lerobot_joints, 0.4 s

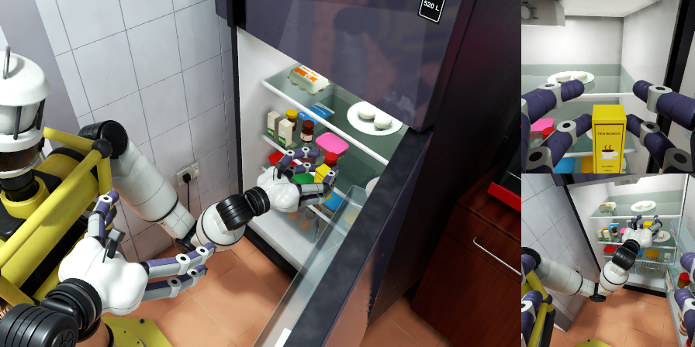R joints 78 26 -21 116 -70 85 -73, 477 -43 1330, -3 91 -41, 97 -7 -22, 202, tips 29 -117 235, 29 116 235, -29 116 235, -29 -116 235. L joints 27 5 -15 128 -64 -92 119, 697 548 1052, 55 83 -6, 84 -55 0, 68, tips 29 47 235, 29 -47 234, -29 -34 239, -29 36 240. Torso joints 499. Camera 896 -524 2120, -25 66 -71, 93 36 0
{"right_j1.pos": 77.9, "right_j2.pos": 26.4, "right_j3.pos": -21.3, "right_j4.pos": 116.1, "right_j5.pos": -69.7, "right_j6.pos": 84.9, "right_j7.pos": -73.3, "right_grip.pos": 100, "right_thumb_x.pos": 29.5, "right_thumb_y.pos": -116.6, "right_thumb_z.pos": 234.6, "right_index_x.pos": 29.5, "right_index_y.pos": 116.4, "right_index_z.pos": 234.7, "right_middle_x.pos": -29.5, "right_middle_y.pos": 116.4, "right_middle_z.pos": 234.7, "right_ring_x.pos": -29.5, "right_ring_y.pos": -116.4, "right_ring_z.pos": 234.7, "left_j1.pos": 27.3, "left_j2.pos": 4.7, "left_j3.pos": -14.6, "left_j4.pos": 127.6, "left_j5.pos": -63.7, "left_j6.pos": -92.1, "left_j7.pos": 119.3, "left_grip.pos": 34, "left_thumb_x.pos": 29.5, "left_thumb_y.pos": 47.0, "left_thumb_z.pos": 234.9, "left_index_x.pos": 29.5, "left_index_y.pos": -46.6, "left_index_z.pos": 234.4, "left_middle_x.pos": -29.5, "left_middle_y.pos": -34.3, "left_middle_z.pos": 239.5, "left_ring_x.pos": -29.5, "left_ring_y.pos": 36.4, "left_ring_z.pos": 240.1, "t1.pos": 499.1}

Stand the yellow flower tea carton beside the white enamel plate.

{"right_j1.pos": 77.9, "right_j2.pos": 26.4, "right_j3.pos": -21.2, "right_j4.pos": 116.1, "right_j5.pos": -69.7, "right_j6.pos": 85.0, "right_j7.pos": -73.4, "right_grip.pos": 100, "right_thumb_x.pos": 29.5, "right_thumb_y.pos": -116.6, "right_thumb_z.pos": 234.7, "right_index_x.pos": 29.5, "right_index_y.pos": 116.3, "right_index_z.pos": 234.7, "right_middle_x.pos": -29.5, "right_middle_y.pos": 116.3, "right_middle_z.pos": 234.7, "right_ring_x.pos": -29.5, "right_ring_y.pos": -116.3, "right_ring_z.pos": 234.7, "left_j1.pos": 21.5, "left_j2.pos": 8.7, "left_j3.pos": -9.3, "left_j4.pos": 122.8, "left_j5.pos": -62.7, "left_j6.pos": -87.9, "left_j7.pos": 128.2, "left_grip.pos": 34, "left_thumb_x.pos": 29.5, "left_thumb_y.pos": 47.0, "left_thumb_z.pos": 235.0, "left_index_x.pos": 29.5, "left_index_y.pos": -46.5, "left_index_z.pos": 234.3, "left_middle_x.pos": -29.5, "left_middle_y.pos": -24.8, "left_middle_z.pos": 237.3, "left_ring_x.pos": -29.5, "left_ring_y.pos": 27.3, "left_ring_z.pos": 238.3, "t1.pos": 499.4}
